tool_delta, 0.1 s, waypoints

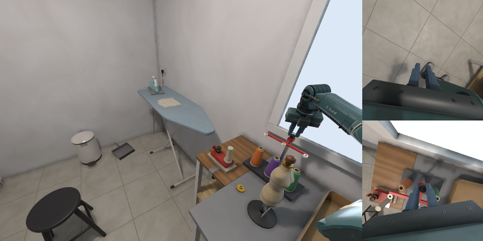R 512 386 535, 12 98 17, 88 -3 -48, 18. L -344 963 -175, -6 98 21, 66 -12 75, 15. Base. Camera 1450, 0 51 86, 100 0 0

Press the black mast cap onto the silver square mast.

R499498502501500499499 L500500500500500500500 B500500500
